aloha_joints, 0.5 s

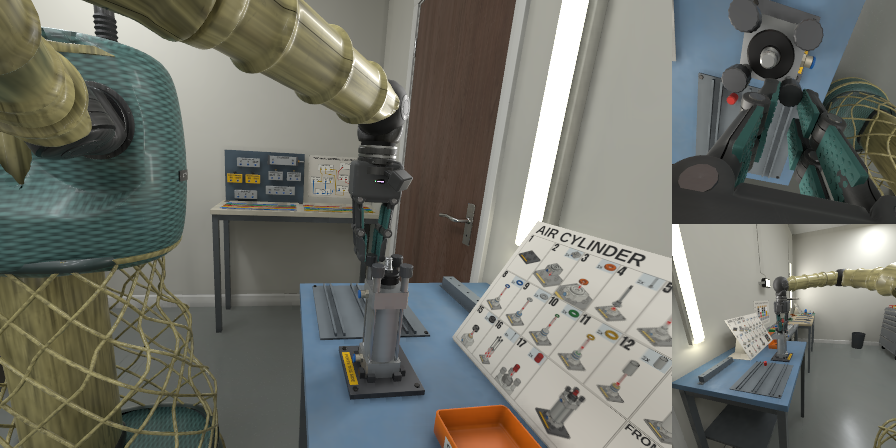R joints 120 68 59 120 98 83 140, 615 -363 219, 0 0 -100, -100 4 0, 20. Torso joints 716. Base. Camera 471 -862 376, 16 96 -22, 99 -15 6
[2.096, 1.194, 1.033, 2.096, 1.712, 1.441, 2.447, 0.18, 0.716, 0.000, 0.000, 0.000]

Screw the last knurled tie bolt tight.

[2.118, 1.177, 1.000, 2.069, 1.722, 1.423, 3.010, 0.31, 0.716, 0.000, 0.000, 0.000]
